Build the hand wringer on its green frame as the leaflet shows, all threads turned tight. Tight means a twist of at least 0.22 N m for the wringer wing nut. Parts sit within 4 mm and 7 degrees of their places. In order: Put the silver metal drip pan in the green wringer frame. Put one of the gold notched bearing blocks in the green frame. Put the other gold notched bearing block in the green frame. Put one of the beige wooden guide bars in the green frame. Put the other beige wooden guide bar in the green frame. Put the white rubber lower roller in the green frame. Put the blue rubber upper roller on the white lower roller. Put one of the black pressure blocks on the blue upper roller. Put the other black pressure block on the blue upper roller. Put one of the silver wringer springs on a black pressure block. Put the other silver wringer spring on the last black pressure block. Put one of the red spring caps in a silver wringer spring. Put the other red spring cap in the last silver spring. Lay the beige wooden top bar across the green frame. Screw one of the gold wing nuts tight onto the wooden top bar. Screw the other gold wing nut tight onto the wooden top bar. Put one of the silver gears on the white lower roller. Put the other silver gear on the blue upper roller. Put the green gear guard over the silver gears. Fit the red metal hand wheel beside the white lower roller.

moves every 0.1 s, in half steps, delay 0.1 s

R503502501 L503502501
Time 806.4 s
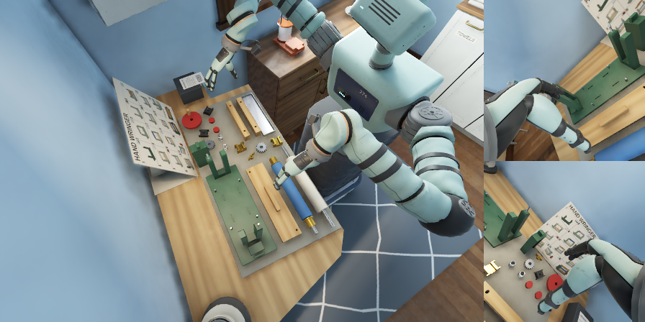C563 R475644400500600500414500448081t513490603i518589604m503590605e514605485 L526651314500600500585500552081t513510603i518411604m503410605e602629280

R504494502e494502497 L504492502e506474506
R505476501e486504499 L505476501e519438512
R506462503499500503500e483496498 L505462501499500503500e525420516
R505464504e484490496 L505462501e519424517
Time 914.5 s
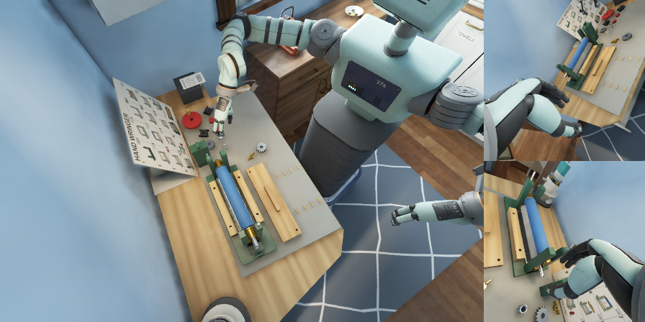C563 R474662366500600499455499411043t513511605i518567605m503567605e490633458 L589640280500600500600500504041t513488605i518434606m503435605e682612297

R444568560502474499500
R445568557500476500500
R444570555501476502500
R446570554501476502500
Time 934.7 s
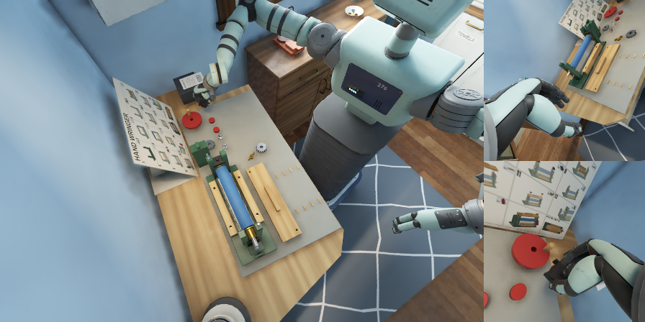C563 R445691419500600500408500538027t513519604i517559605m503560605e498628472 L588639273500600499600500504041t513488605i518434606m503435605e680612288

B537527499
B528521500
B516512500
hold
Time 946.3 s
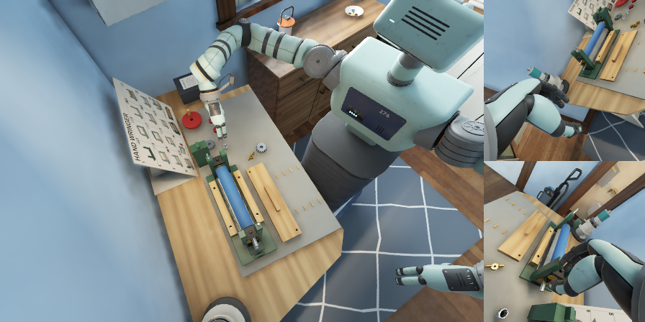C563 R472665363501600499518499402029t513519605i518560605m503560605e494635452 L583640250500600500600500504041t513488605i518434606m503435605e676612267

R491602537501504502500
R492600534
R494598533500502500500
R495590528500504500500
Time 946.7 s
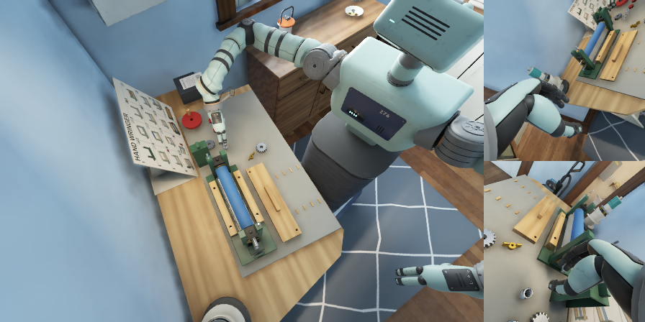C563 R470687372501600500516499401029t513519605i518560605m503560605e497640459 L583640250500600500600500504041t513488605i518434606m503435605e676612267

R497576518
R499552510
R502522503
hold
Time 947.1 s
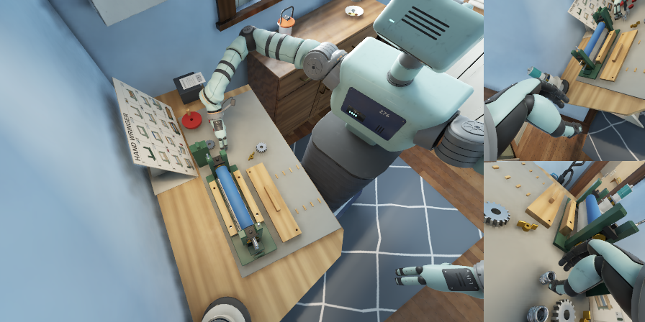C563 R469703376501600499514499401029t513519605i518560605m503560605e499648460 L583640250500600500600500504041t513488605i518434606m503435605e676612267

hold
hold
hold
R502502499
hold
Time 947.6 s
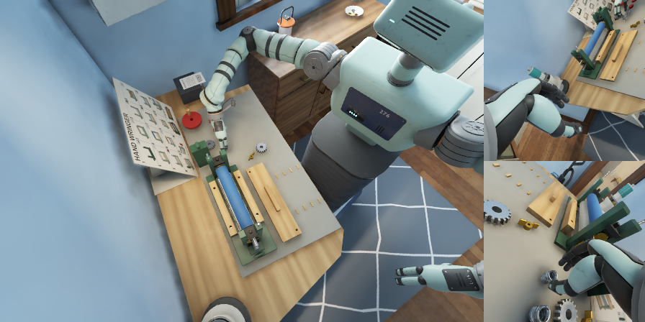C563 R469704376501600500514499401029t513519605i518560605m503560605e499648461 L583640250500600500600500504041t513488605i518434606m503435605e676612267

R502500499
hold
hold
hold
R503518501
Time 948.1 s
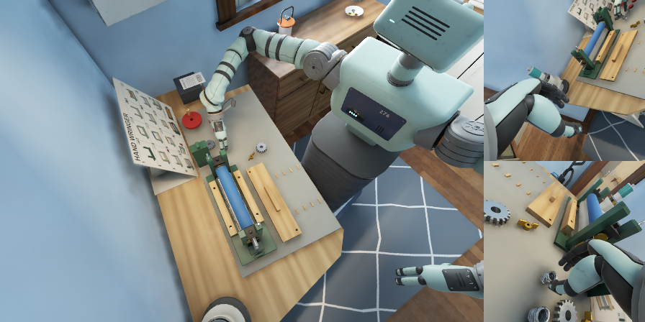C563 R469704376501600500514500401029t513519605i518560605m503560605e499648460 L583640250500600500600500504041t513488605i518434606m503435605e676612267

R503532501503500501500
R501532502
R501526502e497502495
R501514502
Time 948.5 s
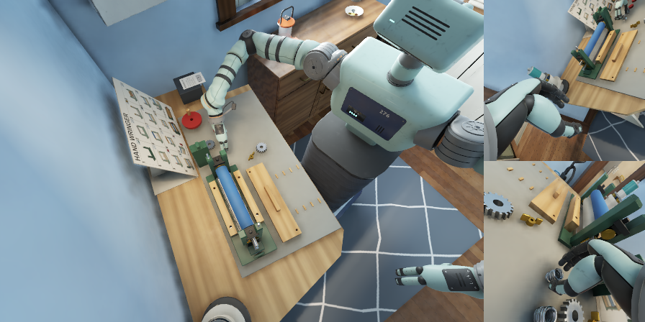C563 R469709376500600501514501401029t513519605i518560605m503560605e499651459 L583640250500600500600500504041t513488605i518434606m503435605e676612267

hold
hold
Rt500503500i500498500m500497500
Rt500505500i500496500m500495500
Rt500505500i500496500m500495500
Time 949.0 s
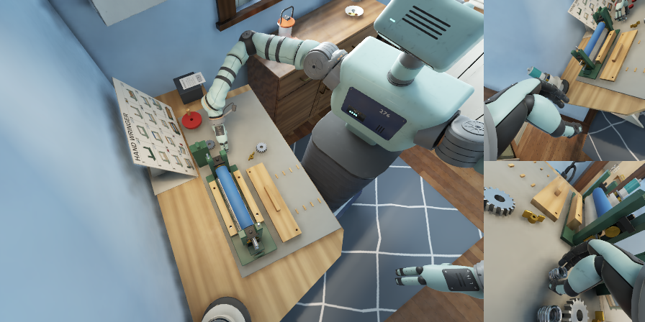C563 R469710376500600501514501401029t513519605i518560605m503560605e499651459 L583640250500600500600500504041t513488605i518434606m503435605e676612267

Rt500505500i500495500m500495500
Rt500504500i500495500m500495500
Rt500504500i500495500m500495500
Rt499500500i500501500m500494500
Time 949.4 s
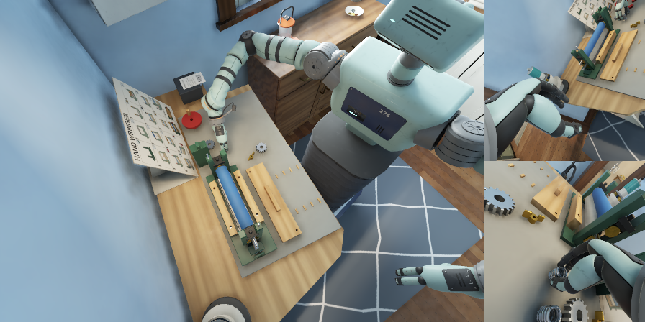C563 R469710376500600501514501401018t513524605i518555605m503554605e499651459 L583640250500600500600500504041t513488605i518434606m503435605e676612267

Ri500501500m500496500
Rt500505499i500496499m500499499
Rt501510497i500494498m500499498
Rt500507498i500496499m500500499
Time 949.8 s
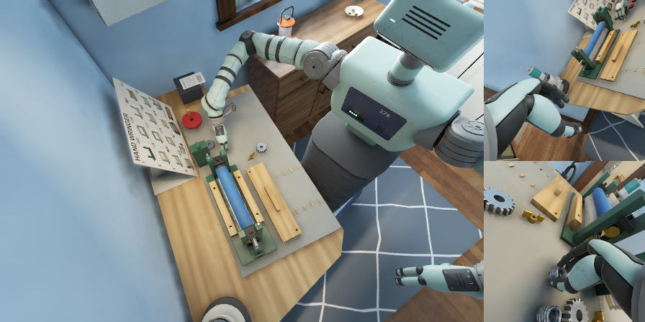C563 R469710376500600501514501401017t513524605i518555605m503551606e499651459 L583640250500600500600500504041t513488605i518434606m503435605e676612267

R503494501t500507498i500496499m500498499
R503486501
R503472501t500507499i499494499m501497499
R503462501
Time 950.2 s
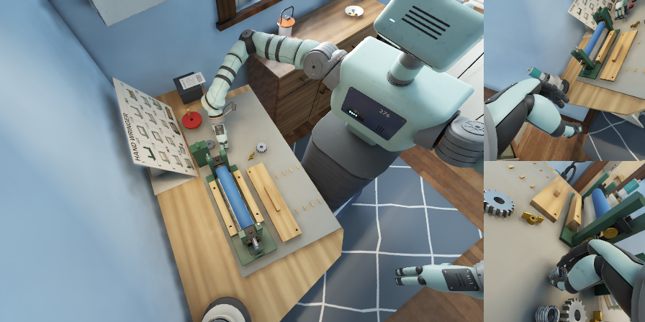C563 R469709376500600501514501401015t513526604i518554605m503552605e499650459 L583640250500600500600500504041t513488605i518434606m503435605e676612267

R500460500t501508498
R500464500
R501478502m500497499
hold
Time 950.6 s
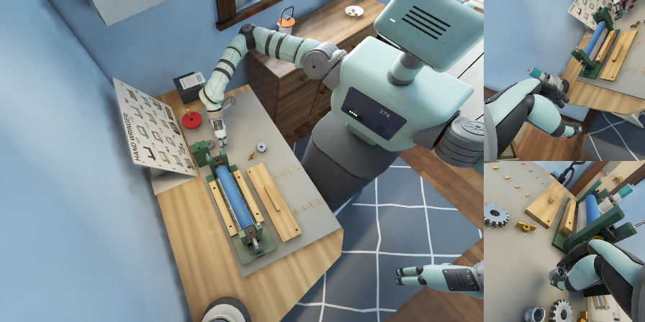C563 R469700376500600501514501401015t513525605i518553606m504552605e499645460 L583640250500600500600500504041t513488605i518434606m503435605e676612267

Rt501509498i500494498
hold
R503496501
R505466493
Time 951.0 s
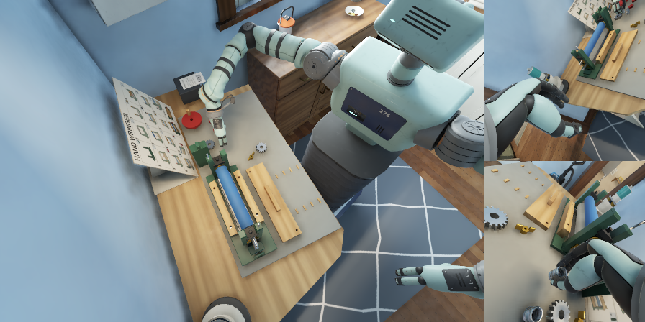C563 R469699376500600501514501401014t513525605i518553605m503551605e499644460 L583640250500600500600500504041t513488605i518434606m503435605e676612267

R507434484500498500500
R508414477t501510497i499494498
R509404472500498500500
R513404463499496498500i499493498m500496499
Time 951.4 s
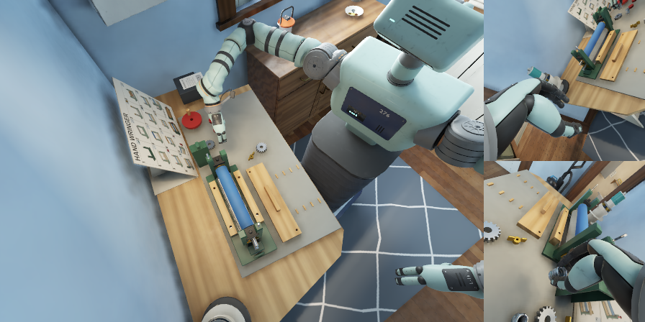C563 R469686372500600501515501401014t513526605i518553605m503551605e498638459 L583640250500600500600500504041t513488605i518434606m503435605e676612267

R515410454499496498500
R518424439500494500500
R524436424500492500500t500510497
R526456412499492498500
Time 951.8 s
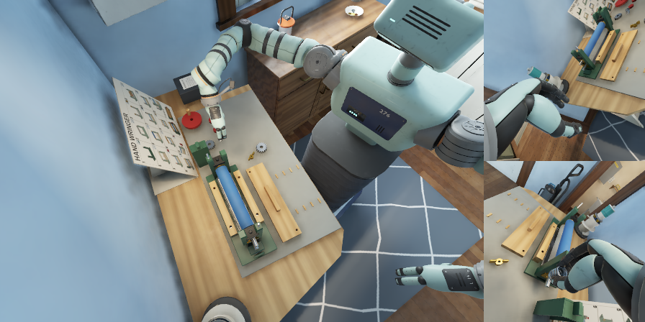C563 R473666361501600501518501402014t514526605i518553605m503551606e492637450 L583640250500600500600500504041t513488605i518434606m503435605e676612267

R529476405499492498500
R529490403500492500500
R530498400498492501500
R530502400497492499500
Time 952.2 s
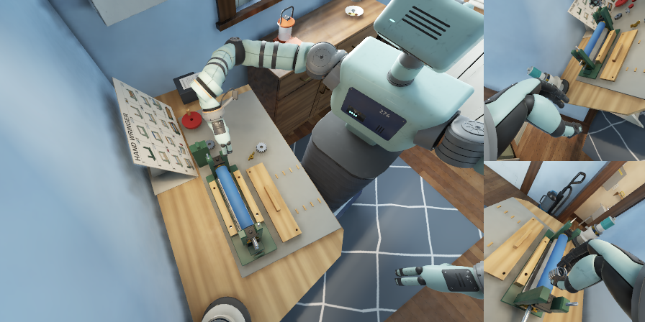C563 R479659341502600502525502403014t513526605i518553605m503551606e485640429 L583640250500600500600500504041t513488605i518434606m503435605e676612267

R530504400497492499500
R530504400498492501500
R530504400498490501500
R529502401497490499500
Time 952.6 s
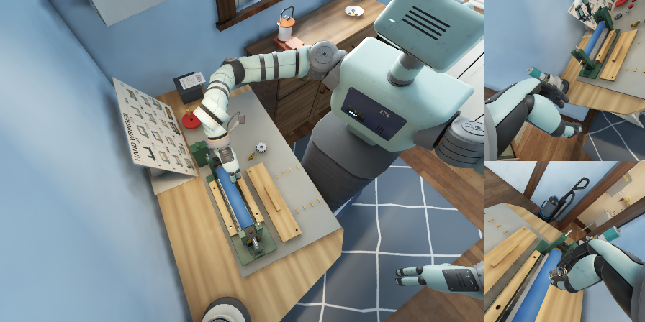C563 R485659318502600503531502405014t513526605i518553605m503551606e484641406 L583640250500600500600500504041t513488605i518434606m503435605e676612267

R529504401497492499500
R529504401498492501500
R528508403498492501500
R524524417497494499500
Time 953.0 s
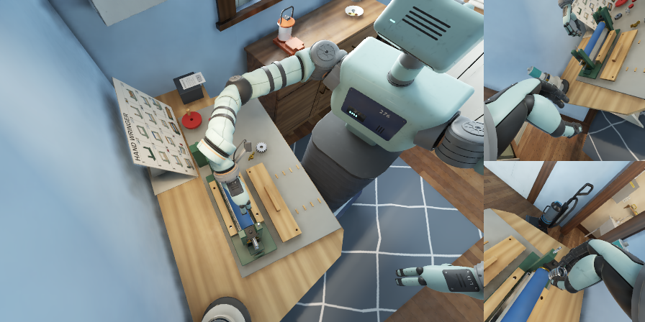C563 R492659295503600503538502408014t513526605i518553605m503551606e490639382 L583640250500600500600500504041t513488605i518434606m503435605e676612267

R517542437497496499500
R509556467
R502562492497500502500
R498542504
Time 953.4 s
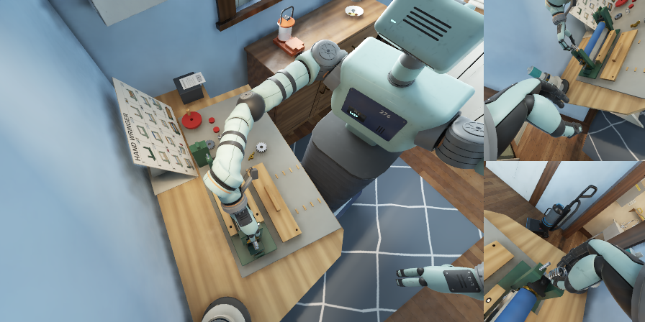C563 R496666280503600504542502409014t513526605i518553605m503551606e498641368 L583640250500600500600500504041t513488605i518434606m503435605e676612267

hold
hold
hold
hold
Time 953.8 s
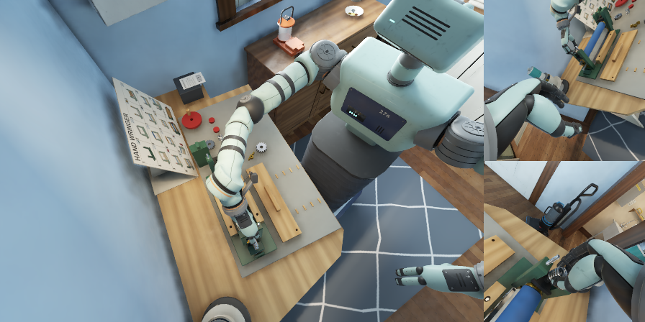C563 R496671280502600502542501409014t513526605i518553605m503551606e498644369 L583640250500600500600500504041t513488605i518434606m503435605e676612267

hold
R499502505
R500504507
hold
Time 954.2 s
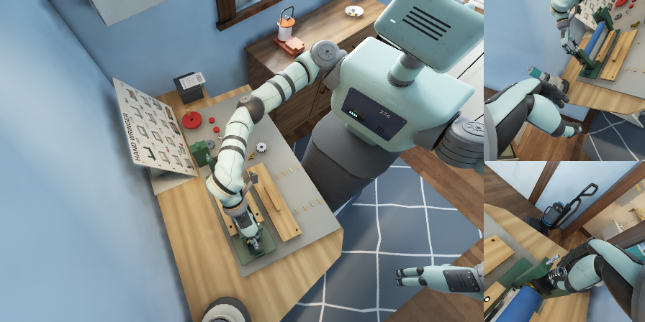C563 R496671280502600502542501409014t513526605i518553605m503551606e498644369 L583640250500600500600500504041t513488605i518434606m503435605e676612267

hold
hold
R500504504498500501500
R500510504498498504500
R500514504
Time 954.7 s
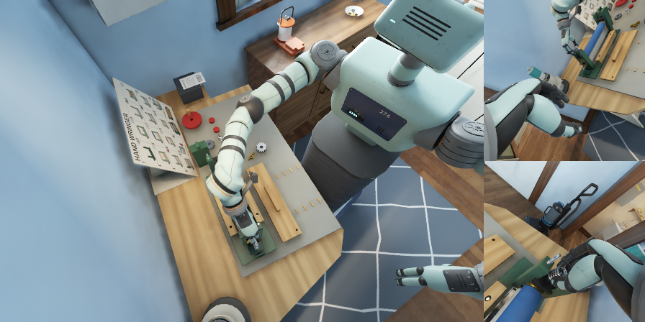C563 R496672280502600502542501409014t513526605i518553605m503551606e498645370 L583640250500600500600500504041t513488605i518434606m503435605e676612267

R500514504498500501500
R500516504
R500518504
R502512503
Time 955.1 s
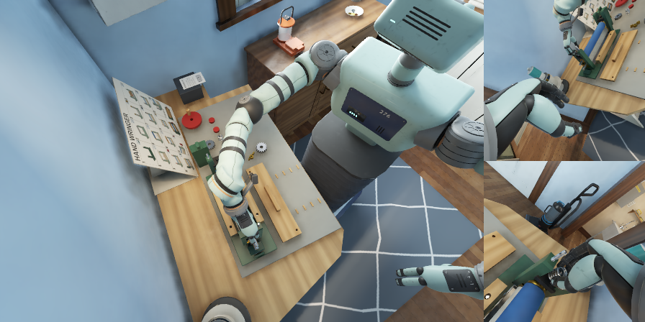C563 R496675281501600501542500409014t513526605i518553605m503551606e497647371 L583640250500600500600500504041t513488605i518434606m503435605e676612267

Rt499510497i500493498m500496498
hold
hold
R499502503t500505499i500497499m501498499
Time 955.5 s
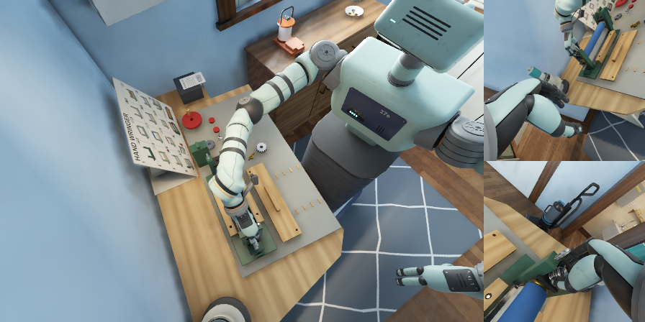C563 R496676281501600501542500409014t513526605i518553605m503551605e497648371 L583640250500600500600500504041t513488605i518434606m503435605e676612267

Rt501500500i499500500m500500501
Rt501499500i500501500m500501500
Rt500498500i500502500m500502500
Rt500498500i500503500m500503500
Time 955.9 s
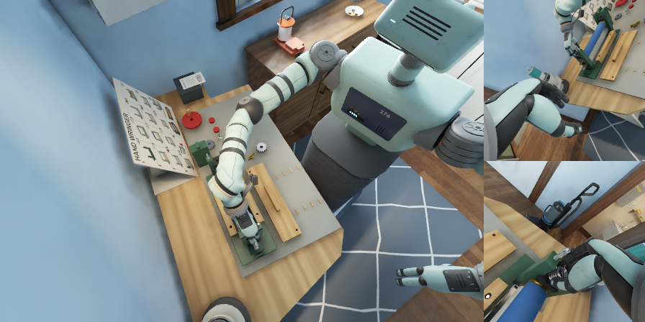C563 R496676281501600501542500409017t513524605i518554605m503552606e497648371 L583640250500600500600500504041t513488605i518434606m503435605e676612267

Rt500497500i500503500m500503500
Rt500496500i500505500m500506500
Ri500503500
Rt500498500
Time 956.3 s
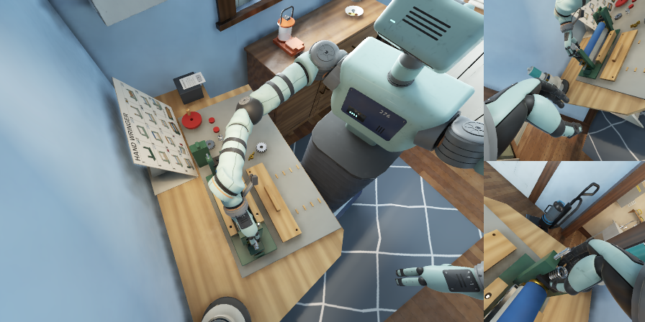C563 R496676281501600501542500409024t513521605i518558605m503556606e497648371 L583640250500600500600500504041t513488605i518434606m503435605e676612267

hold
R500490504
R500468504
R502452503
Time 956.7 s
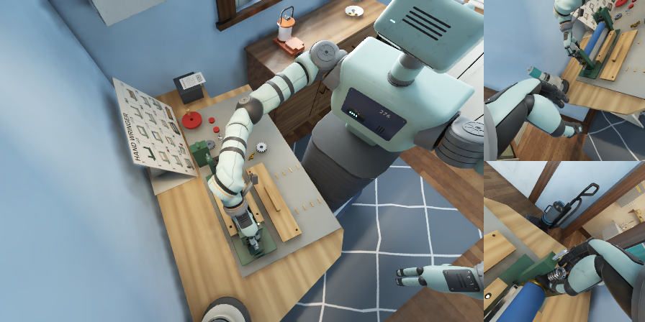C563 R496674281501600501542500409027t513520605i518559605m503559606e497647371 L583640250500600500600500504041t513488605i518434606m503435605e676612267

R504446507
R507434512
R510418517
R512410521
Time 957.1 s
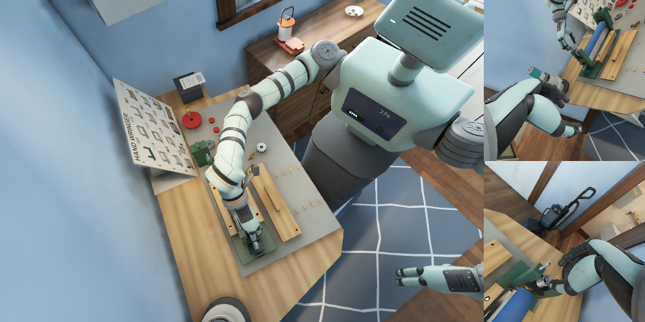C563 R497660282501600501542500409027t513520605i518559605m503559606e497640370 L583640250500600500600500504041t513488605i518434606m503435605e676612267

R514406524
R511428519
R505466509
R497508499
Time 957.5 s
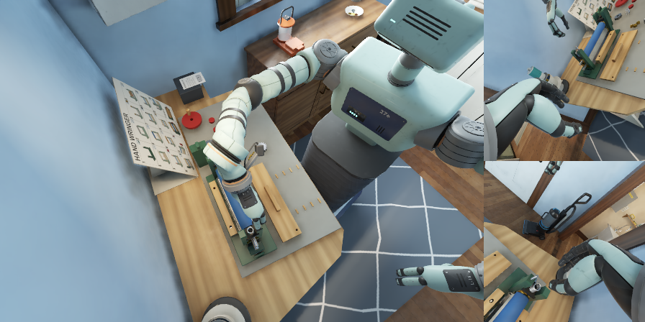C563 R499643285501600500542500409027t513520605i518559605m503559606e497630371 L583640250500600500600500504041t513488605i518434606m503435605e676612267

R491544492
R491548492
R497526499
hold
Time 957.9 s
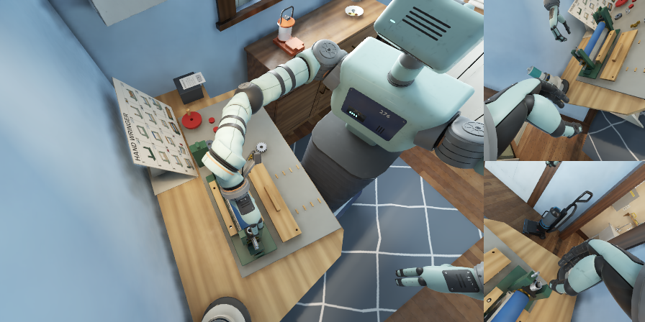C563 R497650283501600501542500409027t513520605i518559605m503559606e497633370 L583640250500600500600500504041t513488605i518434606m503435605e676612267

hold
hold
hold
B500500499
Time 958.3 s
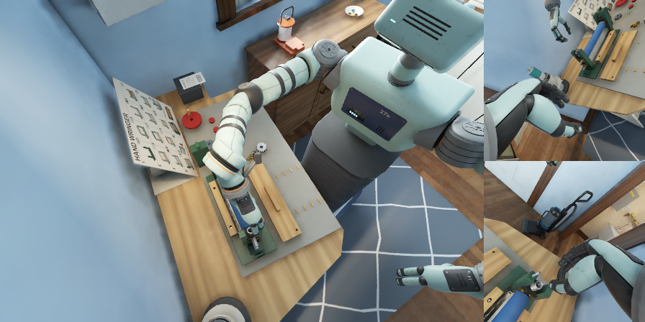C563 R498650283501600501542500409027t513520605i518559605m503559606e497633370 L583640250500600500600500504041t513488605i518434606m503435605e676612267

B499495490
B497485475
B495476459
B494470446
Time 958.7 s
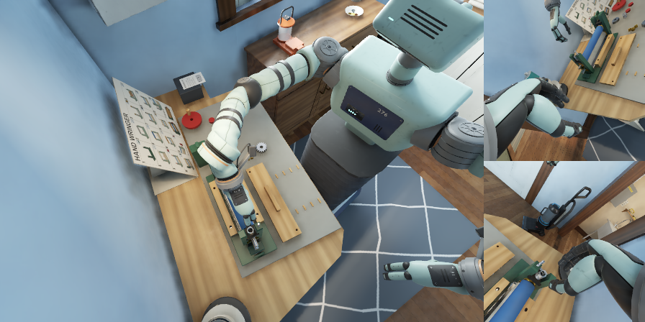C563 R491650292500600501537501407027t513520605i518559605m503559606e495633378 L575641254499600500600501498041t513488605i518434606m503435605e670612267

B492466440
B492466440
B493469445
B495476456
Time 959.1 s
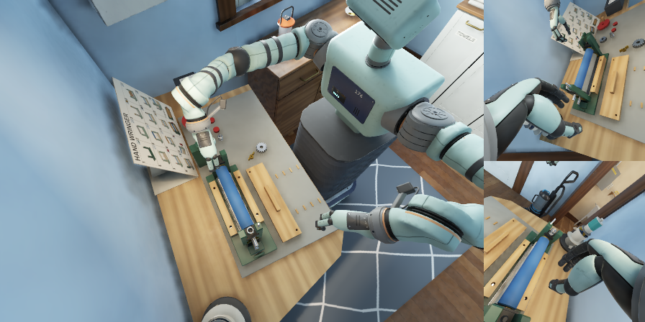C563 R468650332501600500520500402027t513520605i518559605m503559606e489634412 L543640279500600499598500480041t513488605i518434606m503435605e642612272

B497485472
B498493488
hold
hold
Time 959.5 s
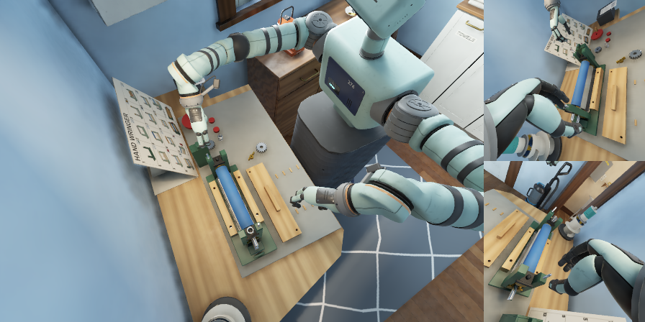C563 R462650347501600500513500401027t513520605i518559605m503559606e488633429 L534640289500600499596500473041t513488605i518434606m503435605e628612277

hold
hold
hold
hold
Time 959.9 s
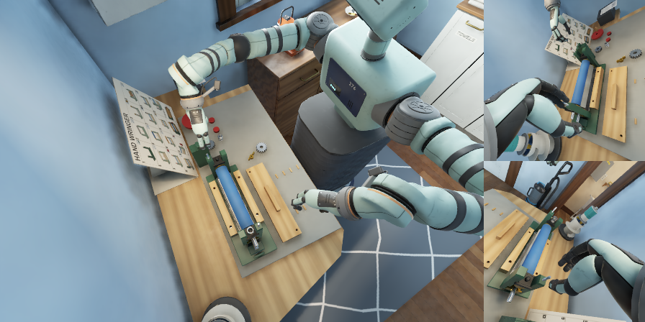C563 R463650346501600500513500401027t513520605i518559605m503559606e488633429 L534640288500600500596500473041t513488605i518434606m503435605e628612277

hold
R504502507t500501500i500499500
R503500537500506500500t500499500i500501500m500501500
R502500572498510501500
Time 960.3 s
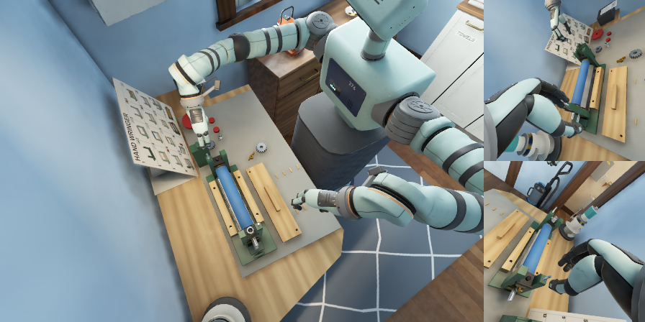C563 R463650347501600501512500401027t513520605i518559605m503559606e488634430 L534640288500600500596500473041t513488605i518434606m503435605e628612277

R503502593498512501500
R503506597499514498500
R504532583499512498500
R503564563502510499500
